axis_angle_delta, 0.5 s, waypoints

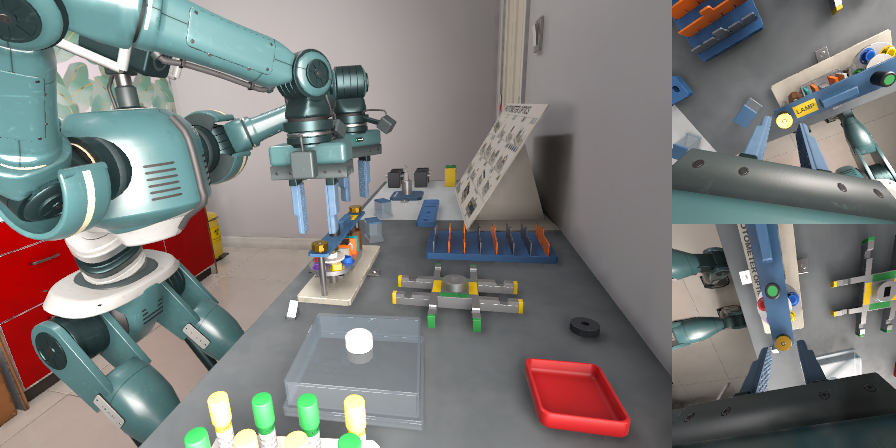R 441 -111 127, 0 0 -100, 100 6 0, 36. L 442 107 126, -1 0 -100, -62 -78 1, 36. Base. Camera 643 -619 290, -31 91 -29, 95 30 -8

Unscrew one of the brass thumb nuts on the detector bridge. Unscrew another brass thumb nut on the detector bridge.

right position: -0.1 0.1 -2.8; rotation: 0.15 -0.03 -0.99 4.1
left position: -0.2 0.0 -2.6; rotation: 0.00 0.00 1.00 7.9
base: 0.0 0.0 0.0
